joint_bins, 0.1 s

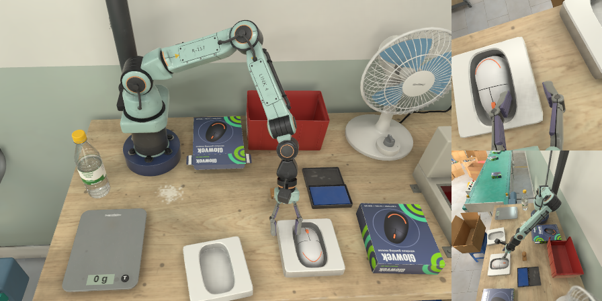R joints 1 64 -46 96 -12 16 -106, 353 -312 951, 0 -50 -86, -100 0 0, 47. Camera 181 -805 1714, 4 71 -70, 100 -5 0

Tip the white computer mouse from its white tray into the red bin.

129 130 129 127 128 127 129 131
